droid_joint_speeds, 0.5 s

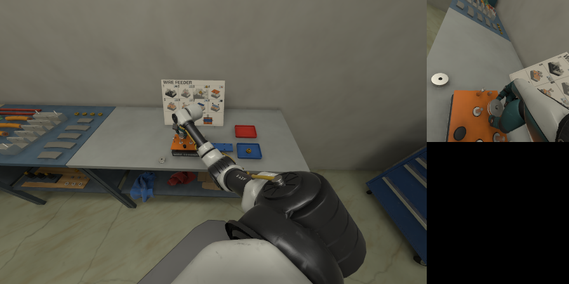R joints 36 15 74 22 -74 -15, 616 -325 90, 0 0 -100, 98 18 0, 20, tips 15 22 125, 15 70 126, 6 44 69, -10 41 61, -21 40 55. Torso joints 432. Base. Head -43 47. Camera 53 -58 675, 50 -46 -73, -68 -74 0

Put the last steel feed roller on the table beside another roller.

[0.13, -0.11, 0.11, -0.14, -0.22, 0.08, 0.95, -0.002, -0.003, 0.000, 0.000, 0.000, 0.000, 0.000, 0.001, -0.009, 0.000, 0.002, -0.008, -0.002, -0.001, -0.004, 0.000, 0.000, 0.000, 0.000, 0.00, 0.00]
